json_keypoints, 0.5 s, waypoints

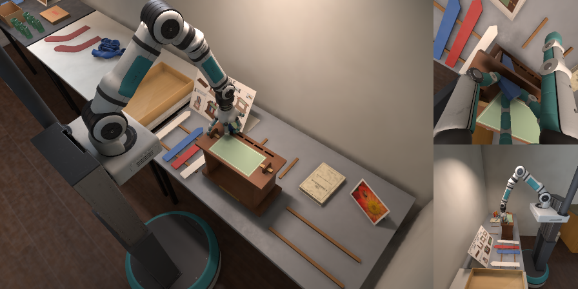R 506 -107 294, 1 -1 -100, -30 -95 0, 36, tips 0 -29 146, 99 -32 140, 18 26 147, -10 14 142, -89 -29 145. Base. Camera -127 -747 1365, 39 46 -79, 67 -73 -9
{"arm": {"points": [505.0, -106.1, 413.8, 514.6, -80.0, 293.8, 497.6, -133.5, 293.9], "thumb": [0.0, -29.4, 146.4], "index": [99.5, -32.5, 140.3], "middle": [17.8, 25.6, 146.6], "ring": [-10.4, 14.3, 142.3], "little": [-88.8, -28.6, 144.9]}, "base": [0.0, 0.0, 0.000]}

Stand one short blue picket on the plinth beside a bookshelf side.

{"arm": {"points": [505.1, -106.1, 414.0, 516.0, -75.8, 293.9, 496.4, -137.8, 294.1], "thumb": [0.0, -35.1, 146.7], "index": [101.8, -33.1, 138.6], "middle": [21.3, 29.9, 146.8], "ring": [-15.0, 20.5, 143.8], "little": [-93.3, -30.1, 142.9]}, "base": [-0.1, 0.0, 0.000]}
